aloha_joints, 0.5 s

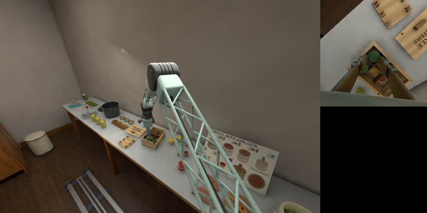R joints -21 55 82 0 43 -79, 882 324 82, 0 0 -100, 99 17 0, 48. Torso joints 150. Base. Head 0 27. Camera 72 210 830, 89 0 -45, 0 -100 0
[-0.365, 0.960, 1.431, -0.003, 0.752, -1.376, 0.27, 0.150, 0.000, 0.000, 0.000, 0.000, 0.466]

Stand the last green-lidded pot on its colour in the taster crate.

[-0.365, 0.959, 1.432, -0.003, 0.752, -1.376, 0.36, 0.150, 0.000, 0.000, 0.000, 0.000, 0.465]
